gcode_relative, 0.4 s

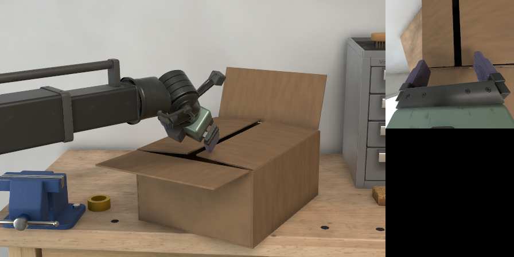R 634 -444 232, 78 -5 -62, -33 -88 -35, 94. Camera -601 -600 569, 96 12 -26, 12 -99 -2

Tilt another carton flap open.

G91 G1 X70.8 Y-22.7 Z16.4 A19.7 B-4.3 C0.7 S94.0
